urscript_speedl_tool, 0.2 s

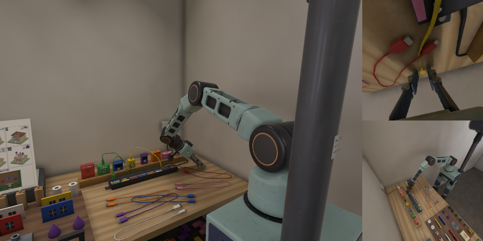R 105 494 1087, 62 71 34, -48 0 88, 28. Camera 518, 0 22 98, 100 0 0

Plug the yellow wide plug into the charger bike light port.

speedl(in_tool([-0.036, 0.000, -0.035, 0.00, 0.03, 0.07]), a=5)
rq_move(203)
